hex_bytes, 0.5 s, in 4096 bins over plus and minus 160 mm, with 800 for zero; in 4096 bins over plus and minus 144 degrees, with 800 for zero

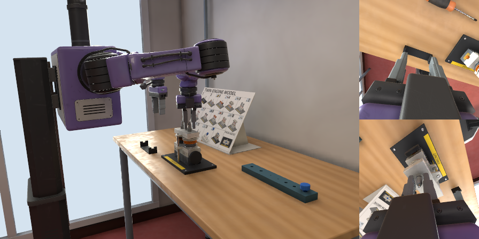R 30 252 1148, 0 100 0, -100 0 -8, 20. L -110 235 1425, 0 100 0, 58 0 -82, 50. Base. Camera 416, -1 19 98, 100 4 0

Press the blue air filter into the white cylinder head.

8017FE802801800743C86800800800800800800771800800800
